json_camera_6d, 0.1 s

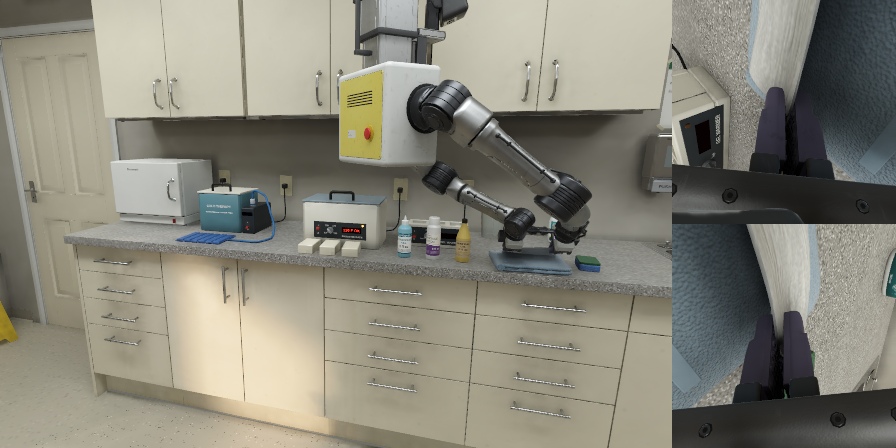R 789 90 1415, 16 52 84, 14 -86 50, 5. L 635 83 1447, 16 52 84, -15 85 -50, 4. Base. Camera 459, 0 -98 -21
{"right": {"position": [0.789, 0.090, 1.415], "rotation": [-0.977, -0.041, 0.212, 0.143, -0.856, 0.497], "gripper": 0.005}, "left": {"position": [0.635, 0.083, 1.447], "rotation": [0.976, 0.047, -0.214, -0.150, 0.854, -0.497], "gripper": 0.004}, "base": [0.000, 0.000, 0.000]}

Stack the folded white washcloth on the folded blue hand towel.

{"right": {"position": [0.785, 0.111, 1.398], "rotation": [-0.977, -0.035, 0.213, 0.143, -0.843, 0.519], "gripper": 0.001}, "left": {"position": [0.630, 0.105, 1.432], "rotation": [0.976, 0.049, -0.213, -0.156, 0.840, -0.520], "gripper": 0.000}, "base": [0.000, 0.000, 0.000]}
